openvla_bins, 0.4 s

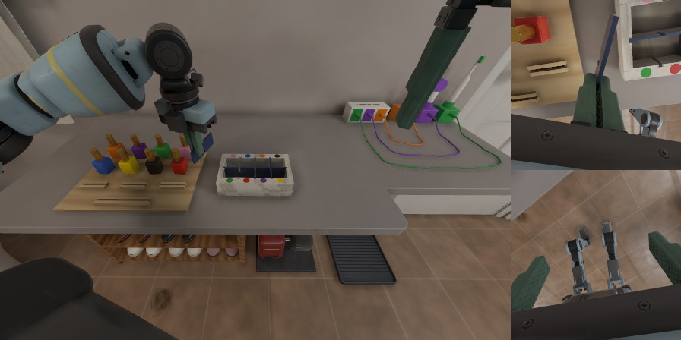R 195 -38 157, 0 74 67, 93 24 -27, 110. L -142 -50 464, 1 70 71, 93 26 -26, 3. Base. Camera 405, 0 -74 -67

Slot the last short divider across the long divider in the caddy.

128 128 128 128 128 128 255 188 137 138 130 92 91 0 128 128 128
